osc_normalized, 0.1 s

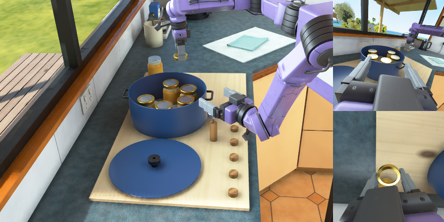R 369 -639 122, -1 1 -100, 18 98 1, 62. L 430 -125 187, 31 -95 1, -95 -31 0, 94. Base. Camera 876 905 817, -23 -83 -51, -95 30 -6

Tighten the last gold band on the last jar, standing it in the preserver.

[0.124, -0.063, 0.026, 0.001, 0.001, -0.019, -0.07, 0.000, 0.000, 0.000, 0.000, 0.000, 0.000, -0.99, 0.000, 0.000, 0.000]
